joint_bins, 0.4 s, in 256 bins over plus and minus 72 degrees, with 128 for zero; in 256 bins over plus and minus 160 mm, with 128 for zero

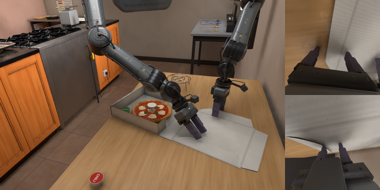R joints 46 6 -91 56 -7 -23 -115, 574 91 24, 56 43 -71, -64 77 -4, 41. L joints 68 42 -116 88 -41 -14 -7, 441 253 19, 9 -10 -99, 65 -74 13, 83. Torso joints 609. Base. Camera 1160 -259 563, -86 17 -48, 22 97 -5

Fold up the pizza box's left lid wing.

128 128 128 129 128 127 128 108 129 126 130 127 126 129 129 134 128 128 128 128
